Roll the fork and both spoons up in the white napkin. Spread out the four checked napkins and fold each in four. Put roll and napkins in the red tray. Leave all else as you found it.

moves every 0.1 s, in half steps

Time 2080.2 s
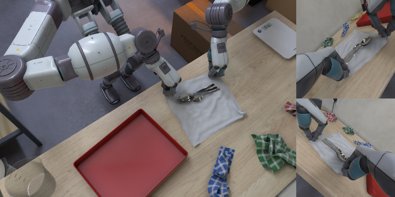C561 R517727388500600500572500430000t520552653i531561654m507558653e389673364 L566733414499600500476500597000t521447653i530437655m506443653e615681543

L500492498
L502482498
L502476498
L500478498
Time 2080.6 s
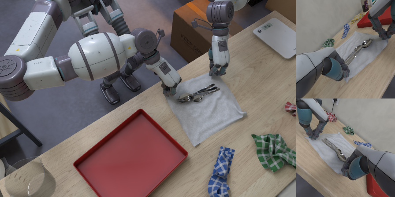C561 R517727388500600500572500430000t520552653i531561654m507558653e389673364 L567729414499600500476500597000t521447653i530437655m506443653e615680542

L500484498
L502490498
Lt501501500i499501499m500494501
L500500500i499499499m500493501
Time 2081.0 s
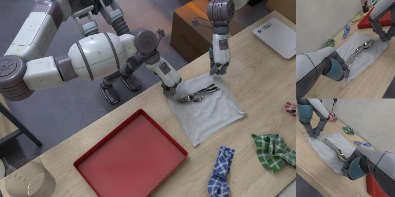C561 R517728388500600500572500430000t520552653i531561654m507558653e389673364 L567727413500600500476500597000t521449653i530436655m506441653e615679542

hold
Lt501492497i500505498m500499500
Lt502484494i500510496m500503498
Lt502488496i500508497m500503499
Lt501496499i500504499m500501500
Lt501499500i500502500m500499501
Li500501499
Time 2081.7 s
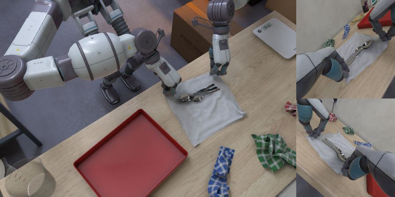C561 R517728388500600500572500430000t520552653i531561654m507558653e389673364 L567728413500600500476500597000t520449653i531435655m505437654e615679542

Lt501499499i500501499
hold
Lt501498499i499502500
Lt501497499i499503499
L500500500500498500500t501498500i500502500m500499500
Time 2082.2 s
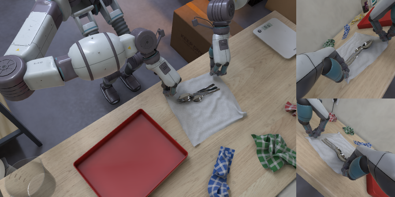C561 R517728388500600500572500430000t520552653i531561654m507558653e389673364 L567728413499600500476500597000t521449653i530435655m505437654e615679542

L500500498500490500500t500506500i500494500m500492500
L500500498500482500500t500516500i500490499m500486500
L498500496500476500500t500521500i501480501m501486499
L498502498500470498500t500515500i500484500m500486500e500494476
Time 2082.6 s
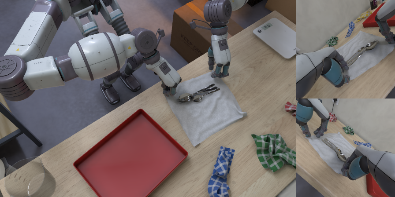C561 R517728388500600500572500430000t520552653i531561654m507558653e390673364 L567728413499600500465500594018t520462653i531424655m506424654e615679540

L498502496500466498500
L500502496500464498500t501502500i499498499
L500502496500462500500
L498504496500462500500e494490455
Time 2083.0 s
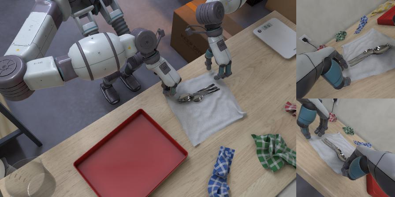C561 R517728388500600500572500430000t520552653i531561654m507558653e390673364 L567728412499600499439500579034t521470653i530415654m505415654e614679533

L498504496502462498500
L498502496502462498500
L498504498500462498500
L498506498500462498500
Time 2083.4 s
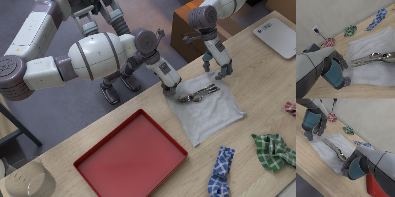C561 R517728388500600500572500430000t520552653i531561654m507558653e390673364 L567729412500600499420501560034t521470653i530415654m505415654e613678524

L498508498502462500500
L498508498502464500500
L498508498502470500500e490498459
L500506498502478498500
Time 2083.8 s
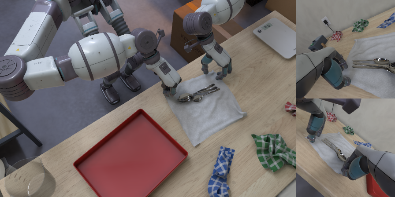C561 R517728388500600500572500430000t520552653i531561654m507558653e390673364 L566730411500600500408500539034t521470653i530415654m505415654e611679515

hold
hold
L498502500500500500500
hold
hold
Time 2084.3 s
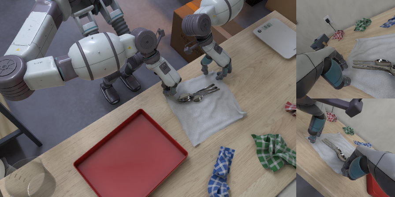C561 R517728388500600500572500430000t520552653i531561654m507558653e390673364 L566731411500600500407500536034t521470653i530415654m505415654e611679513

L500500500
hold
L500504502
L500508502
L500512502
L500510500
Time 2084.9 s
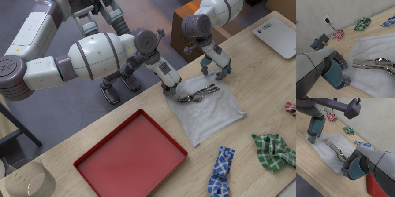C561 R517728388500600500572500430000t520552653i531561654m507558653e389673364 L566732411500600500407500536034t521470653i530415654m505415654e611679513

hold
hold
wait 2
L500502500
L500506500
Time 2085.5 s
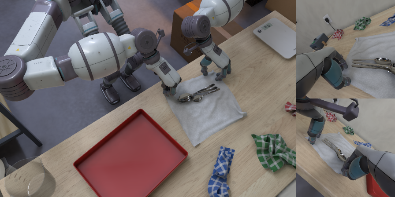C561 R517728388500600500572500430000t520552653i531561654m507558653e389673364 L566733411500600500407500536034t521470653i530415654m505415654e611680513

L500508500
L500508500
hold
Lt500499501
hold
L500506500i500500501
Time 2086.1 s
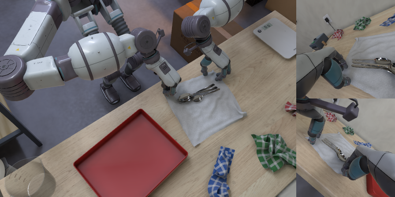C561 R517727388500600500572500430000t520552653i531561654m507558653e389673364 L566733411500600500407500536034t521469653i530415654m505415654e611680513

hold
Lt501500500
Lt501500500
Li500499499
Lt501496500i500505500m500502501
Lt500494500i500506500m500504501
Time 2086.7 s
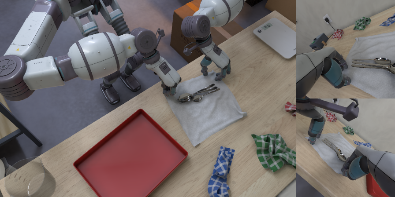C561 R517727388500600500572500430000t520552653i531561654m507558653e389673364 L566733411500600500407500536031t521468654i530417655m505416655e611680513

Lm500505500
Lt500494500i500506500m500506500
Lt500493500i500506500m500506500
Li500506500m500505500
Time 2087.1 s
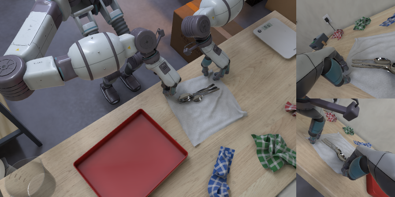C561 R517727388500600500572500430000t520552653i531561654m507558653e389673364 L566733411500600500407500536019t521464654i530425655m505424655e611680513

Lt501492499i500507499m500506499
Lt501491499i500507500m500506500
L502506500i500506500m500505500
Lt500493499i500506500m500505500
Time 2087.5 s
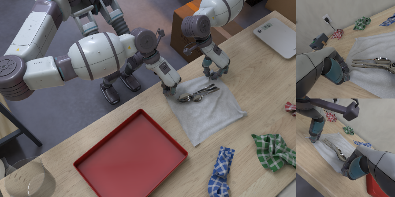C561 R517727388500600500572500430000t520552653i531561654m507558653e389673364 L566733411500600500407500536005t522457654i530433655m505430655e611680513

Lt500494500i500507500m500506500
L502506500t500494500i500506499m500505500
Lt500494500m500506500
L502508500t500494499m500505500
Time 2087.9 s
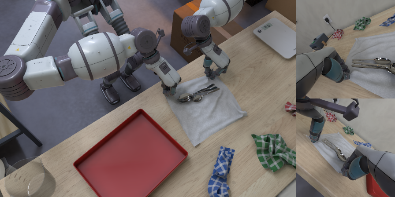C561 R517727388500600500572500430000t520552653i531561654m507558653e389673364 L566733411500600500407500536000t521455655i530438655m505437655e611680513

L502508500t501485495i499509497m501504498
Lt503472489i499517493m501507495
Lt504461483i498524489m501511494
L502506500t504461483
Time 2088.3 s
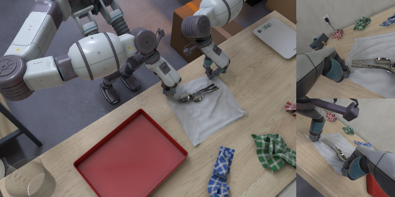C561 R517727388500600500572500430000t520552653i531561654m507558653e389673364 L566733411500600500407500536000t521450653i531443653m505440653e611680513

Li496518491
Lm502509495
L500506500t506466484
Rt501500500i499503500m499506501
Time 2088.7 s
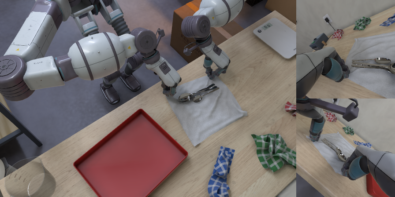C561 R517727388500600500572500430000t520552653i531561654m507558653e390673364 L566733411500600500407500536000t520449653i531441654m506438654e611680513

hold
Ri499502500 L500508500
Rt502513496i499492497m500498499
Rt502512496 L500506500
Rt501506498i500496498m500499499
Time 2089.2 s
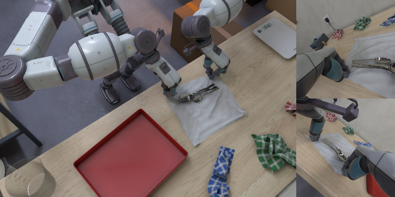C561 R517727388500600500572500430000t520553653i530564655m506563654e389673364 L566733411500600500407500536000t520449653i531442654m506437655e611680513

Rt501500499i500499499m500501500
Ri501500500 L500508500
Rt501502499i500498500m500499500
Rm500499500
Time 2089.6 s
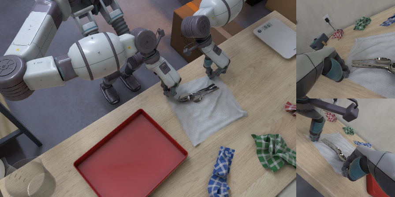C561 R517727388500600500572500430000t520551652i531565655m506564654e389673364 L566733411500600500407500536000t519449653i531442654m506437655e611680513

L500506500
hold
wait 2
L502500498500504500500
L502492498500510500500
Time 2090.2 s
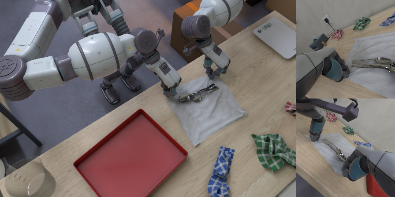C561 R517728388500600500572500430000t520551653i530565655m506563654e389673364 L566733411500600500407500537000t520449653i531442654m506437655e611680513

L504482498500516500500
L504476500500518500500
L504476500498516502500
L502482500498512502500
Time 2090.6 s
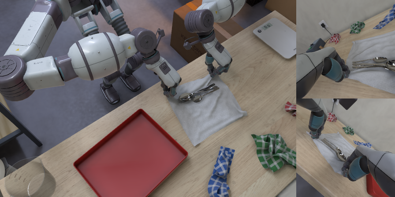C561 R517727388500600500572500430000t520551653i530565655m506563654e389673364 L567728411500600500413500549000t519449653i531442654m506437655e612678517

hold
L502498500
Lm501512494
hold
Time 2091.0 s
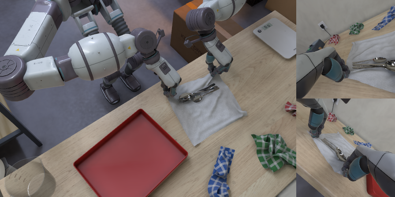C561 R517728388500600500572500430000t520551653i530565655m506563654e389673364 L567727411500600499413500550000t520449653i531442654m507437655e612678519

hold
hold
hold
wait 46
Ri500499499
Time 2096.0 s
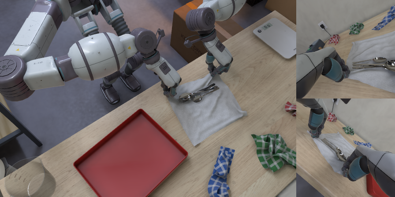C561 R517728388500600500572500430000t520551653i530565655m506563654e389673364 L567728411500600500413500550000t519449653i531442654m507437655e612678518

hold
hold
hold
hold
hold
hold
hold
hold
hold
hold
hold
hold
hold
hold
hold
Ri500498499
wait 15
Ri499498500
hold
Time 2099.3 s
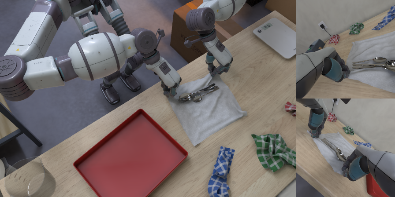C561 R517728388500600500572500430000t520551653i530565655m506563654e389673364 L567728411500600500413500550000t519449653i531442654m507437655e612678518

Rt501503499
hold
hold
hold
hold
Ri500498499
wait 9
Rt501501500i500500499m500501500
R500500500500498500500t501492501i500508501m500509501
R502502502t501482501i501520502m500516501
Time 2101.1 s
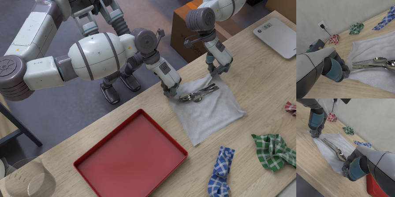C561 R517728388500600500572500431000t520550653i530567655m506566654e389673364 L567728411500600500413500550000t519449653i531442654m507437655e612678518

Rt500479500i500519500m500520500
R502502502500498500500t500485500i500513499
R502502502m500508500
R502502502500498500500
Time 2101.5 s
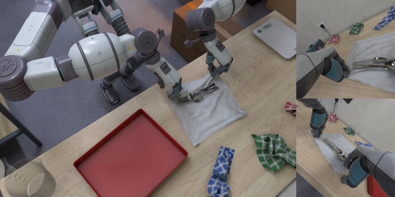C561 R517728388500600500573500432036t521530653i531586655m506585654e390673363 L567728411500600500413500550000t519449653i531442654m507437655e612678518

R504502502t501500500i499500500
R504502502500498500500
hold
R500500500500498500500
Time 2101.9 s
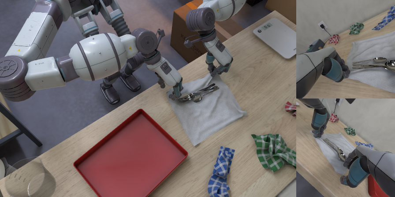C561 R518728389500600500574500433036t521530653i530586655m506586655e390673363 L567728411500600500413500550000t519449653i531442653m507437655e612678518

R500500500
hold
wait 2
R500504500
R502510500e502496500
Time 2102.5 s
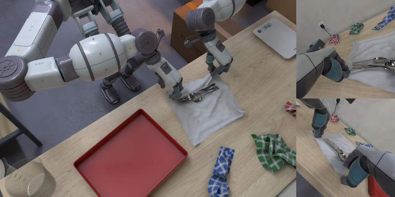C561 R518729389500600500574500433036t522530653i530586655m506586655e390673363 L567728411500600500413500550000t519449653i531442653m507437655e612678518

R502514502
R502514502
R500514502
R500510500
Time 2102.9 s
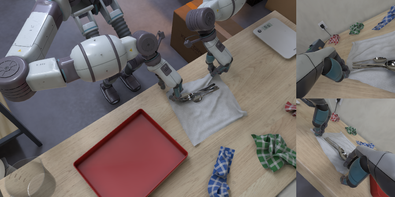C561 R518731389500600500574500433036t522530653i530586655m506586655e391674363 L567728411500600500413500550000t519449653i531442653m507437655e612678519

R500506500
hold
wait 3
R500502500
R500506500
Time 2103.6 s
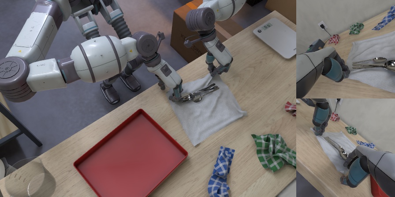C561 R518732389500600500574500433036t522530653i530586655m506586655e391674363 L567728411500600500413500550000t519449653i531442653m507437655e612678519

R500508500
R500506500
R500508500
R500508500500500500500
R500506500
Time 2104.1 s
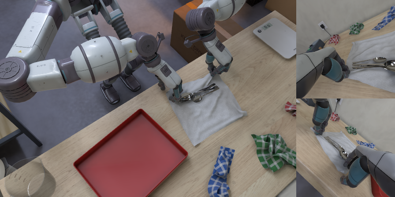C561 R518733389500600500574500433036t521530653i530586655m506586654e391675363 L567727411500600500413500550000t519449653i531442653m507437655e612678519

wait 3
Rt500502500i500498500m500498500 L500500498
Rt500505500i500495500m500495500
hold
Rt500505500i500495500m500495500
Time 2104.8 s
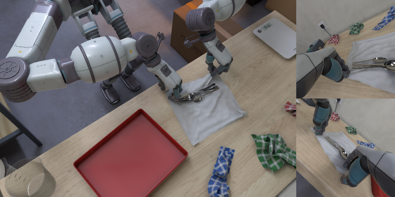C561 R518733389500600500574500433030t521531653i530582655m506582654e391675363 L567727411500600500413500550000t519449653i531442653m507437655e612678518

Rt500506500i500495500m500495500
Ri500495500m500495500
Rt500506500i500494500m500495500
Rt500507499i500494500m500495500
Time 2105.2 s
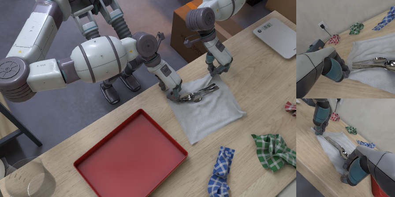C561 R518733389500600500574500433022t521533654i530575655m506576655e391675363 L567727411500600500413500550000t519449653i531442653m507437655e612678518

Rt500508499i500494500m500495500
R500506498t500508499i500494500m500495500
Rt500506500i500494500m500495500
Rt500505500i500493500m500495500
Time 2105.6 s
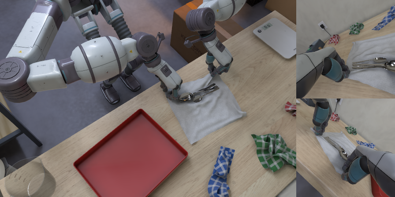C561 R518733389501600500574499433007t521542653i530570656m506569655e391675363 L567727411500600500413500550000t519449653i531442653m507437655e612678518

Rt500505500i500492499m500495500
Rt500505500i500491499m500495500
R498508500t500505500m500494500
Rt500505500m500495500
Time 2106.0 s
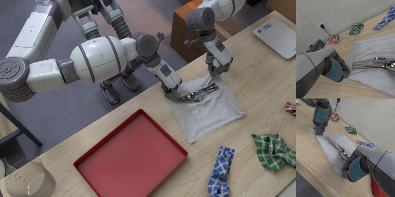C561 R518733389500600500574500433000t521546654i530561655m506563655e390675363 L567727411500600500413500550000t519449653i531442653m507437655e612678518

Rt500506500
Rt500507499
R500506498t500509499
Rt501513496i500493497m500497498
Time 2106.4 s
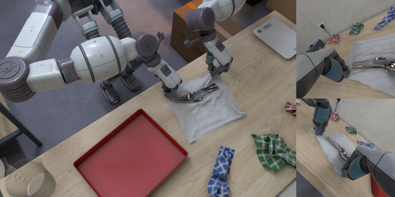C561 R518733389500600500574500433000t521548655i530562655m506561655e390675363 L567727411500600500413500550000t519449653i531442653m507437655e612678518

Rt503525490i499484494m500493496
R500508498t504536483i498477489m501489494
Rt505536483
Ri497477489
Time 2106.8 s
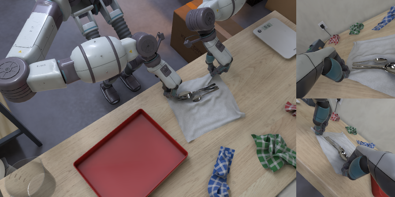C561 R518733389500600500574500433000t521552653i531562655m506557653e390675363 L567727411500600500413500550000t519449653i531442653m507437655e612678518

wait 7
R502508498
hold
R500506500
hold
hold
hold
hold
hold
R502502498
R502496496
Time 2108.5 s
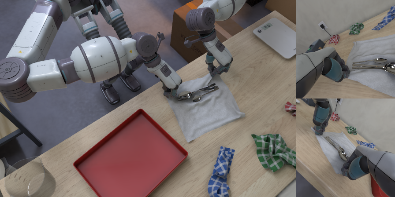C561 R518733389500600500574500433000t521552653i531562655m506557653e391675363 L567727411500600500413500550000t519449653i531442653m507437655e612678518

R502488496
R500480496
R500476496
R502478496
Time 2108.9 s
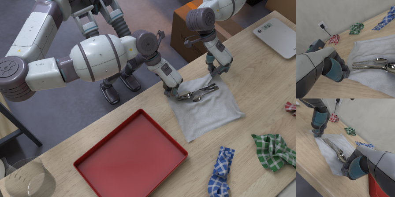C561 R518729388500600500574500433000t521552653i531562655m506557653e390674363 L567727411500600500413500550000t519449653i531442653m507437655e612678518

R502482496
R502488496t500499500i499501500m500507502
R500494498i499503500
R500498500
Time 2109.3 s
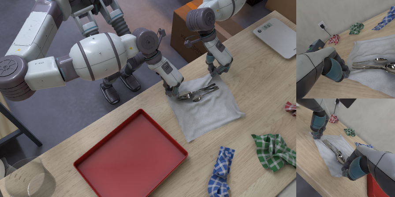C561 R519727388500600500574500433000t521550653i531565655m506562654e391673363 L567727411500600500413500550000t519449653i531442653m507437655e612678518

Rt501511497i499494497m500500499
Rt503517494i499489495m500496497
Rt502512496i499492497m500497498
Rt502506499i499496499m500499500
Rt501500500i500499500m500501501
Rt501500500i500499500
Rt501499500
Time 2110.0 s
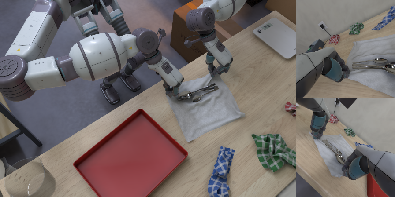C561 R519727388500600500574500433000t520551653i530566655m506564655e391673363 L567727411500600500413500550000t519449653i531442653m507437655e612678518

Rt501500499
hold
Rt501502499
Rt501504499i500498499m500499499
R500500500500498500500t501503499m500500499
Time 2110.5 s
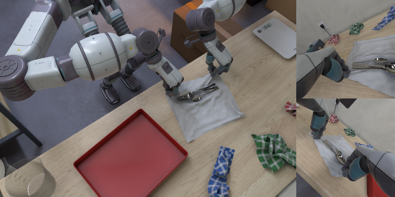C561 R519727388500600500574500433000t520551653i530565655m506563654e391673363 L567727411500600500413500550000t519449653i531442653m507437655e612678518

R500500500500492500500t501497500i500504500m500506500
R500500500500486500500t501486501i500515501m500515501
R500500502500478500500t501479501i501520502m500519501
R500500502500474500500t500483500i500516500m500515500
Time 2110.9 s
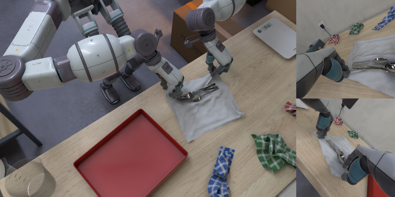C561 R519727388500600500582500443025t521535653i531581656m506580655e388673364 L567727411500600500413500550000t519449653i531442653m507437655e612678518

R500500502500470500500e478498504
R500500504502466498500t500498500i499502499
R500500504502464498500i499500499
R500500504500462500500
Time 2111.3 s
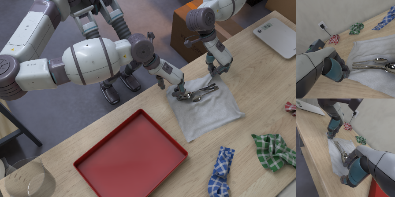C561 R519727389500600500594500465034t521531653i530585655m506585654e384674365 L567727411500600500413500550000t519449653i531442653m507437655e612678518

R502500504500462500500
R502500504502462500500e490498503
R502500502502462498500
R500498502502464498500
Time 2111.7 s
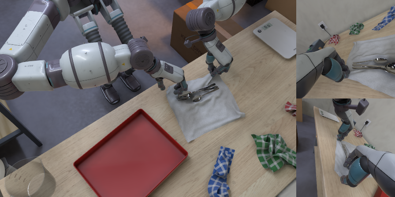C561 R519727389500600500600500492034t521531653i529585654m506585654e382674365 L567727411500600500413500550000t519449653i531442653m507437655e612678518

R500502504502466500500
R502500502500466500500
R504500504500464500500
R502502504500462500500
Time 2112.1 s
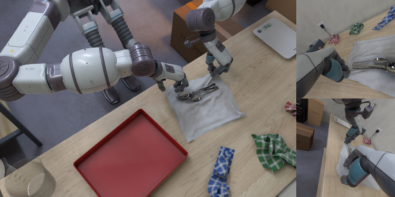C561 R519727390500600499599500515034t521531653i529585654m506585654e382676365 L567728411500600500413500550000t519449653i531442653m507437655e612678518

R502504504502462500500e518508496
R504502504502462500500 Le502498502
R504502504500460500500
R504500504500462500500
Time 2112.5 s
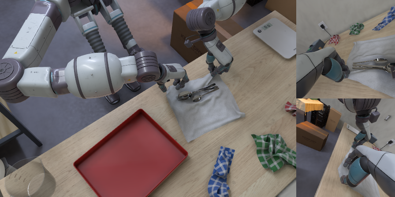C561 R520727391501600500589500545034t521531653i529585654m506585654e386677364 L567727411500600500413500550000t519449653i531442653m507436655e612677519

R502506504500464502500
R504504504502466502500
R504504504500470500500
R504502502500474500500
